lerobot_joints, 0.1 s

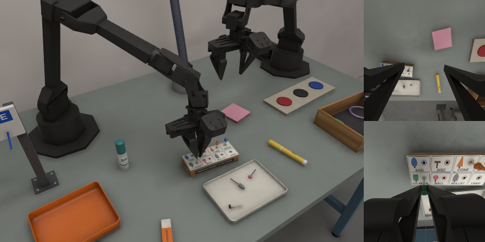R joints 46 17 100 -15 55 56, 397 -178 65, 25 -4 -97, 4 100 -3, 9. L joints 65 37 39 -1 103 64, 282 -3 200, 2 -1 -100, 1 100 -1, 66. Camera 842 -463 596, -69 37 -62, 48 88 -1
{"right_j1.pos": 46.4, "right_j2.pos": 17.2, "right_j3.pos": 99.5, "right_j4.pos": -14.6, "right_j5.pos": 55.4, "right_j6.pos": 55.6, "right_grip.pos": 13, "left_j1.pos": 65.1, "left_j2.pos": 37.0, "left_j3.pos": 39.0, "left_j4.pos": -0.7, "left_j5.pos": 103.1, "left_j6.pos": 64.4, "left_grip.pos": 100}

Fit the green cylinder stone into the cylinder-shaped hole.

{"right_j1.pos": 46.4, "right_j2.pos": 17.5, "right_j3.pos": 99.5, "right_j4.pos": -14.5, "right_j5.pos": 55.3, "right_j6.pos": 55.4, "right_grip.pos": 0, "left_j1.pos": 65.1, "left_j2.pos": 37.0, "left_j3.pos": 39.0, "left_j4.pos": -0.7, "left_j5.pos": 103.1, "left_j6.pos": 64.4, "left_grip.pos": 100}
